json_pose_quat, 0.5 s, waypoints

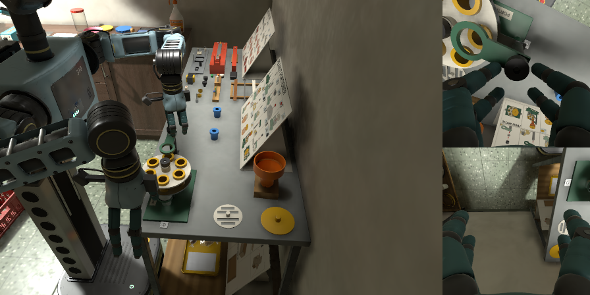R 404 -401 1147, 0 0 -100, 0 100 0, 112, tips 19 -66 131, 19 66 131, -19 66 131, -19 -66 131. L 400 19 1067, 0 -1 -100, -36 93 -1, 35, tips 18 26 131, 19 -26 131, -19 -24 131, -19 24 131. Base. Camera 588 -749 1631, -5 77 -64, 100 6 0
{"right": {"position": [0.404, -0.401, 1.147], "rotation": [0.000, 0.001, 1.000, 0.000], "gripper": 0.112, "thumb": [0.019, -0.066, 0.131], "index": [0.019, 0.066, 0.131], "middle": [-0.019, 0.066, 0.131], "ring": [-0.019, -0.066, 0.131]}, "left": {"position": [0.400, 0.019, 1.067], "rotation": [0.001, -0.182, 0.983, -0.005], "gripper": 0.035, "thumb": [0.018, 0.026, 0.131], "index": [0.019, -0.026, 0.131], "middle": [-0.019, -0.024, 0.131], "ring": [-0.019, 0.024, 0.131]}, "base": [0.000, 0.000, 0.000]}

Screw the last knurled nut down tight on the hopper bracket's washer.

{"left": {"position": [0.385, 0.031, 1.066], "rotation": [0.004, -0.638, 0.770, -0.003], "ring": [-0.019, 0.026, 0.131]}}
